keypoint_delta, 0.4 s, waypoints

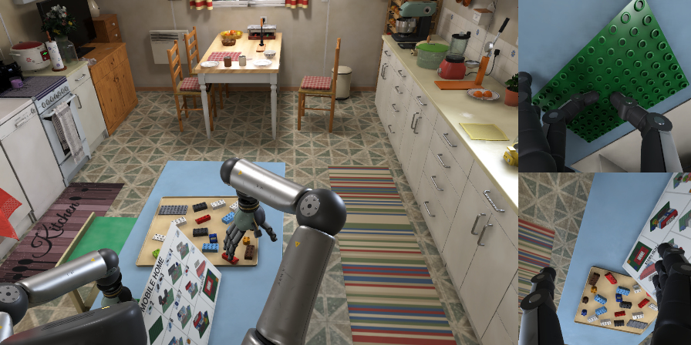R -49 814 818, 0 100 0, -93 0 -37, 126, tips 0 -75 145, 23 74 147, 0 74 147, -23 74 147. L -482 1085 753, 0 100 1, 77 0 64, 14, tips 0 16 144, 23 -92 138, 0 -15 146, -23 -92 138. Base. Camera 1112, -2 56 83, 100 3 0

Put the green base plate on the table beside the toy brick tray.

R500500500 L501471500488500491509500509t500488495i500506504m500521491r500506504 B500500500
